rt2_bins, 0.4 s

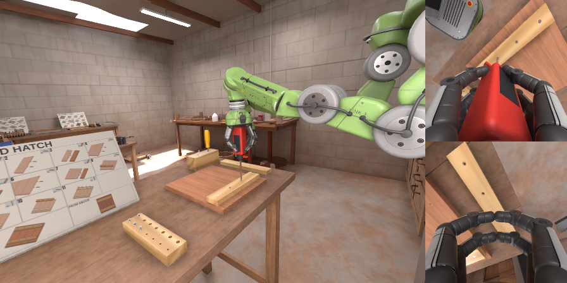R 597 -244 108, 0 0 -100, -67 -74 0, 0, tips 18 -8 130, 18 5 130, -18 6 130, -18 -7 130. L 539 7 174, -3 -4 -100, 85 52 -5, 18, tips 21 16 144, 18 -18 145, -18 -16 145, -18 18 145. Base. Camera 288 699 364, 46 -86 -21, -89 -46 -6

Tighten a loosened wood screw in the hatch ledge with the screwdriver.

0 128 128 128 128 128 128 255 128 128 128 128 128 128 128 128 128 128 128 128 127 129 121 128 128 128 249 128 128 128 128 128 128 128 128 128 128 128 128 128 128 128
